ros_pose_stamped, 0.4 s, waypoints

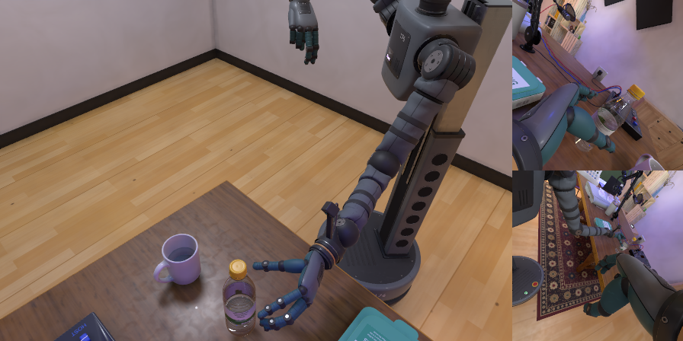R 353 -36 325, 0 0 -100, -12 99 0, 73, tips 15 3 124, 24 90 125, 6 91 125, -10 41 65, -22 40 59. L 499 587 124, 97 10 -21, 8 -99 -10, 96, tips 15 13 123, 21 -103 125, 4 -106 125, -13 -107 122, -28 -101 104. Camera 522 954 769, -2 -74 -67, -100 3 0
right_pose: {position: {x: 0.3530, y: -0.0359, z: 0.3249}, orientation: {x: 0.062, y: -0.998, z: -0.002, w: 0.002}}
right_gripper: {position: 0.0729}
right_thumb: {thumb_x: 0.0145, thumb_y: 0.0026, thumb_z: 0.1239}
right_index: {index_x: 0.0239, index_y: 0.0902, index_z: 0.1250}
right_middle: {middle_x: 0.0061, middle_y: 0.0908, middle_z: 0.1251}
right_ring: {ring_x: -0.0100, ring_y: 0.0407, ring_z: 0.0654}
right_little: {little_x: -0.0216, little_y: 0.0395, little_z: 0.0591}
left_pose: {position: {x: 0.4995, y: 0.5871, z: 0.1235}, orientation: {x: -0.779, y: -0.001, z: -0.624, w: 0.064}}
left_gripper: {position: 0.0960}
left_thumb: {thumb_x: 0.0150, thumb_y: 0.0126, thumb_z: 0.1229}
left_index: {index_x: 0.0212, index_y: -0.1025, index_z: 0.1252}
left_middle: {middle_x: 0.0041, middle_y: -0.1061, middle_z: 0.1252}
left_ring: {ring_x: -0.0126, ring_y: -0.1072, ring_z: 0.1218}
left_little: {little_x: -0.0276, little_y: -0.1011, little_z: 0.1040}

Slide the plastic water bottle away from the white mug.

right_pose: {position: {x: 0.3525, y: -0.0356, z: 0.3246}, orientation: {x: 0.062, y: -0.998, z: -0.002, w: 0.001}}
right_gripper: {position: 0.0733}
right_thumb: {thumb_x: 0.0146, thumb_y: 0.0025, thumb_z: 0.1239}
right_index: {index_x: 0.0239, index_y: 0.0904, index_z: 0.1250}
right_middle: {middle_x: 0.0060, middle_y: 0.0912, middle_z: 0.1251}
right_ring: {ring_x: -0.0100, ring_y: 0.0406, ring_z: 0.0656}
right_little: {little_x: -0.0213, little_y: 0.0395, little_z: 0.0585}
left_pose: {position: {x: 0.4630, y: 0.5825, z: 0.1460}, orientation: {x: -0.780, y: -0.004, z: -0.623, w: 0.058}}
left_thumb: {thumb_x: 0.0151, thumb_y: 0.0120, thumb_z: 0.1222}
left_index: {index_x: 0.0216, index_y: -0.1063, index_z: 0.1244}
left_middle: {middle_x: 0.0041, middle_y: -0.1068, middle_z: 0.1250}
left_ring: {ring_x: -0.0125, ring_y: -0.1072, ring_z: 0.1218}
left_little: {little_x: -0.0285, little_y: -0.1042, little_z: 0.1021}
